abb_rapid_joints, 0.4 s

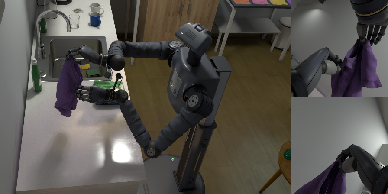R joints 93 4 -68 87 -8 -96 67, 669 8 475, 83 -23 -51, 49 -13 86, 0, tips 15 47 121, 21 59 126, 4 56 124, -12 53 122, -27 55 109. L joints 38 9 -39 112 -46 -59 111, 637 55 348, 90 -42 -5, -38 -73 -57, 0, tips 16 -40 125, 22 -52 126, 3 -48 126, -13 -47 122, -27 -49 110. Torso joints 754. Base. Camera 697 1313 1434, -23 -71 -66, -97 21 11
T_ROB_R: MoveAbsJ [92.6,4.3,-68.2,87.1,-7.6,-95.6,66.8], vmax, fine, tool0;
T_ROB_R: g_MoveTo 0.0;
T_ROB_R: Set_thumb [15.5,46.7,120.9];
T_ROB_R: Set_index [21.1,59.2,125.6];
T_ROB_R: Set_middle [4.1,55.9,124.2];
T_ROB_R: Set_ring [-12.1,52.7,121.8];
T_ROB_R: Set_little [-27.3,54.7,109.2];
T_ROB_L: MoveAbsJ [37.6,9.4,-38.5,112.0,-46.2,-58.6,110.9], vmax, fine, tool0;
T_ROB_L: g_MoveTo 0.0;
T_ROB_L: Set_thumb [16.0,-40.5,125.2];
T_ROB_L: Set_index [21.9,-52.3,126.1];
T_ROB_L: Set_middle [3.3,-48.3,126.0];
T_ROB_L: Set_ring [-12.9,-46.7,121.9];
T_ROB_L: Set_little [-27.1,-48.5,109.6];
Set_torso [754.1];
Set_base [0.0,0.0,0.0];

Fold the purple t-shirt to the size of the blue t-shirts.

T_ROB_R: MoveAbsJ [93.0,3.6,-68.8,86.3,-8.5,-96.9,66.9], vmax, fine, tool0;
T_ROB_R: Set_thumb [17.2,58.9,115.0];
T_ROB_R: Set_index [20.1,45.5,120.5];
T_ROB_R: Set_middle [4.4,53.2,123.0];
T_ROB_R: Set_ring [-12.1,52.6,121.8];
T_ROB_R: Set_little [-27.2,54.7,109.2];
T_ROB_L: MoveAbsJ [38.1,8.4,-40.4,111.4,-48.5,-61.6,114.2], vmax, fine, tool0;
T_ROB_L: Set_thumb [17.9,-66.5,114.0];
T_ROB_L: Set_index [19.2,-37.4,120.3];
T_ROB_L: Set_middle [4.6,-40.4,121.7];
T_ROB_L: Set_ring [-12.9,-46.7,122.0];
T_ROB_L: Set_little [-27.0,-48.5,109.7];
